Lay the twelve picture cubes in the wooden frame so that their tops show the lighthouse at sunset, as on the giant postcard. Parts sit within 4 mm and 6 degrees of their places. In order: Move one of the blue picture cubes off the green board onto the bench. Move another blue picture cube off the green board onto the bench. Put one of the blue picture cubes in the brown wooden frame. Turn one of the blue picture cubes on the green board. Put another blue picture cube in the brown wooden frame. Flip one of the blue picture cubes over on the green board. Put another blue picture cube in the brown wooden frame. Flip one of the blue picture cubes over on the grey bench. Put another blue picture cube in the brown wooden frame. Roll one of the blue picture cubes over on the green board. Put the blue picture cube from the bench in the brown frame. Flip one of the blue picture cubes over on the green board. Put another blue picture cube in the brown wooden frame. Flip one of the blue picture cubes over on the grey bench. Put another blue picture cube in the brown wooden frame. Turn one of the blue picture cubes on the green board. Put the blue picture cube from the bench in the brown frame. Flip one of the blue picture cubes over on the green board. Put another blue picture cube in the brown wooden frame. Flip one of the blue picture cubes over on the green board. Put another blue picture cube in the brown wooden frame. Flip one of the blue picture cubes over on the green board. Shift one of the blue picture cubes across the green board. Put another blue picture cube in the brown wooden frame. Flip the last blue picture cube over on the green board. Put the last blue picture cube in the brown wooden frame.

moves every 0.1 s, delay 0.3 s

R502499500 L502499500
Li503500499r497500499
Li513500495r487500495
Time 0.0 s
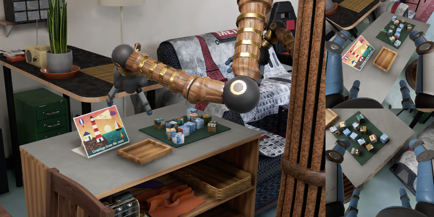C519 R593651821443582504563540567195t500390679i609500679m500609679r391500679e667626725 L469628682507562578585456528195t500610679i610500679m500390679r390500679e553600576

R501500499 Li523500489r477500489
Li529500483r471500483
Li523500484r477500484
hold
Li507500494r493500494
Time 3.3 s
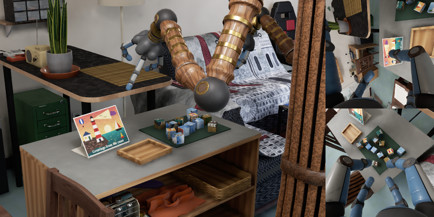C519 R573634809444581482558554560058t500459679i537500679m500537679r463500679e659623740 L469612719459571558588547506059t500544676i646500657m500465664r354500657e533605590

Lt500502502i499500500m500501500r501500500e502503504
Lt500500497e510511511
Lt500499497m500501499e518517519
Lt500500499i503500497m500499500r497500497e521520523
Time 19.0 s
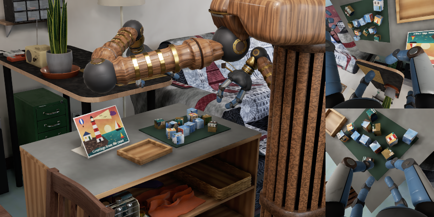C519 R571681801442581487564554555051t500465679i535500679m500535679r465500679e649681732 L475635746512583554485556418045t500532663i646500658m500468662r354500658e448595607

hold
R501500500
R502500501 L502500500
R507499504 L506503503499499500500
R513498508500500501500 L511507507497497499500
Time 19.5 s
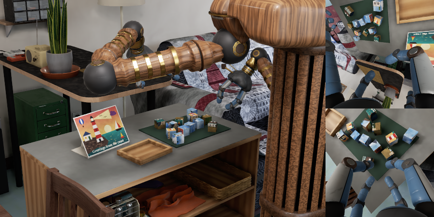C519 R571682801443581487564554555051t500465679i535500679m500535679r465500679e649683733 L475636746512583554485556418045t500532663i646500658m500468662r354500658e448596607

R523497517500499503500e509497510 L520514513495495498500
R532497525500499503500e517495517 L527521519493493498500
R537497530500499503500e521493520 L536528526490491497500
R537496529500499504500e522493520 L542533530488489497500
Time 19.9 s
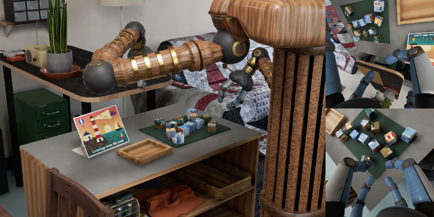C519 R573681803442581487563554555051t500465679i535500679m500535679r465500679e649683734 L477638747512584553487554417045t500532663i646500658m500468662r354500658e447596610

R529497522e517494515 L544536532488488498500
R518498513500500502500e510496510 L544536532488487498500
R508498505 L545536531488487498500
L545536531488487499500
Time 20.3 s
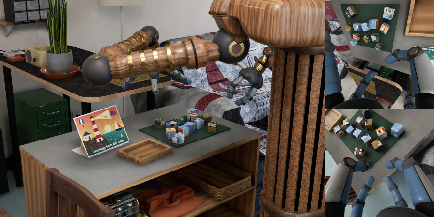C519 R585680814439578486560557556051t500465679i535500679m500535679r465500679e658680741 L489648756511589544499544410045t500532663i646500658m500468662r354500658e443596633

L544536532489487500500e525513577
L545537532489487500500e530513573
L545536532489487500500e537516570
L543536531489487501500e542518565
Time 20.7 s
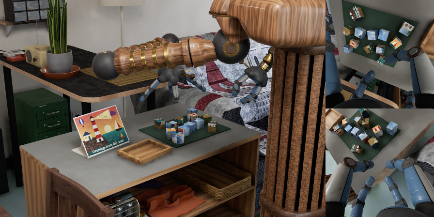C519 R592679819437576486558559556051t500465679i535500679m500535679r465500679e661680743 L510667772506596526521524405045t500532663i646500658m500468662r354500658e447601668

L538533527491488502500e541516554
L532529522493490502500e537513543
L522524515496493501500e528512528
L513520509498496500500e519511516
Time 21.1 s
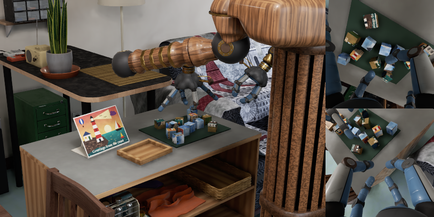C519 R592679819437576486559558556051t500465679i535500679m500535679r465500679e660679743 L529683786502600508540507409045t500532663i646500658m500468662r354500658e462608698

L505511503500498500500
L501503500
hold
hold
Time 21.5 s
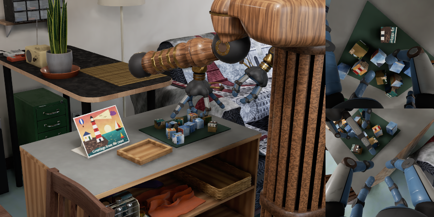C519 R592680819437576486558559556051t500465679i535500679m500535679r465500679e660680743 L539695794500600499551499414045t500532663i646500658m500468662r354500658e475613712

hold
hold
L499499498
R498499498 L497499498
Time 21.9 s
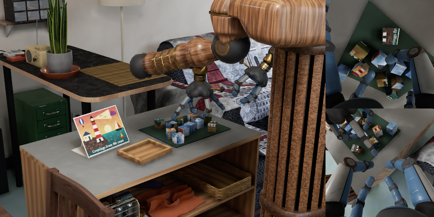C519 R592680819437576486558559556051t500465679i535500679m500535679r465500679e660680743 L539696794500600500551500414045t500532663i646500658m500468662r354500658e476613712

hold
hold
hold
R506499500 L500502499
R513499501e510498504 L500505499
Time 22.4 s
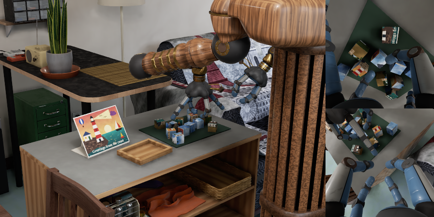C519 R592680819437576486558559556051t500465679i535500679m500535679r465500679e660680743 L539696794500600500551500414045t500532663i646500658m500468662r354500658e475613712

R522499502e520497505 L501510499
R529499504e525496506 L501512499t500499500m500502500
R526499503e521496505 L500511498t500493500m500504500
R517499501e514496504 L500507498500500500500t500491500
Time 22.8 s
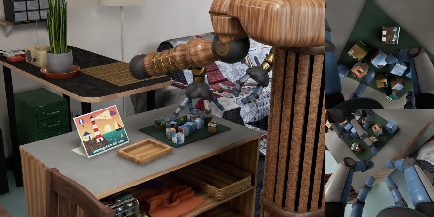C519 R595680820437576486558558556051t500465679i535500679m500535679r465500679e662679743 L539698794500600500551500414045t500532663i646500658m500468662r354500658e475614712

R508499500500499499500 Lt500495500m500504500
L499501499t500499500m500504500
L499500499t500499499m500502499
Lt500496498i497500502m500504498r503500502
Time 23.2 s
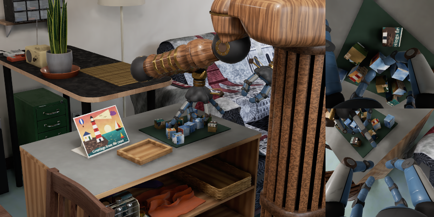C519 R605679821437576486558559556051t500465679i535500679m500535679r465500679e671679744 L539702794500600500551500414035t500525663i646500658m500471662r354500658e476616712

Li494500505r505500505
L500499498i492500506m500504498r508500506
L500495497i492500506r508500506
L501487495i492500506m500505497r508500506
L504475486t500496498i492500505m500506497r508500506
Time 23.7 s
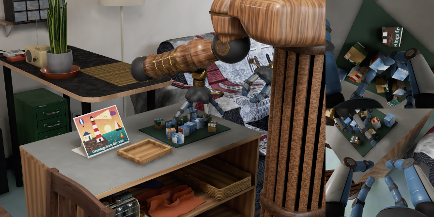C519 R605680821438577486558558557051t500465679i535500679m500535679r465500679e671678744 L539702794500600500551500414033t500525663i643500660m500472662r357500660e476616712

L507468475500499500500t500495497i492500505m500507496r508500505e488488493
L511470462500498500500i492500505m500508496r508500505e485490488
L515478452t500494496i493500504m500509495r508500505e485496484
L517492445499498500500i492500504r508500505e487505481
